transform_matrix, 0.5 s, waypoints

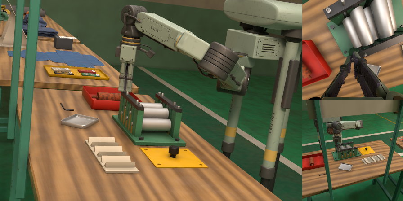R 624 -43 131, 0 0 -100, 48 88 0, 6. Base. Camera 1220 1562 474, -39 -90 -22, -92 37 13
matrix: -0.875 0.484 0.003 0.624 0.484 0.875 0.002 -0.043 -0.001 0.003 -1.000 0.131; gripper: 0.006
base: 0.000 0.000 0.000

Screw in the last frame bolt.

matrix: -0.681 0.732 0.000 0.624 0.732 0.681 -0.002 -0.043 -0.001 -0.001 -1.000 0.130; gripper: 0.014
